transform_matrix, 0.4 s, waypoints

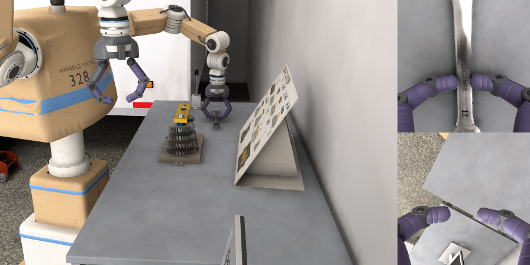R 302 -246 291, 0 0 -100, 76 65 0, 28, tips 0 -23 130, 0 22 131. L 362 509 7, 0 0 -100, -97 -23 0, 12, tips 0 15 130, 0 -14 130. Base. Camera 679 -1048 562, -23 90 -36, 97 25 1
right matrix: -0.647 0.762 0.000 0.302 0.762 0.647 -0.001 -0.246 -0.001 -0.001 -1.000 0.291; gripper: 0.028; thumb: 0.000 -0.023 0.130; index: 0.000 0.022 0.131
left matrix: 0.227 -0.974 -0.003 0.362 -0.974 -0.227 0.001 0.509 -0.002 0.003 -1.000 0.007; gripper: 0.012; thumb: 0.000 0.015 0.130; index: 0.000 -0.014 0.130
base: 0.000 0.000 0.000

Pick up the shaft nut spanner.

right matrix: -0.647 0.762 0.001 0.302 0.762 0.647 0.000 -0.246 0.000 0.001 -1.000 0.291
left matrix: 0.227 -0.974 -0.003 0.363 -0.974 -0.227 0.001 0.509 -0.002 0.003 -1.000 0.018; gripper: 0.000; thumb: 0.000 0.012 0.128; index: 0.000 -0.009 0.128
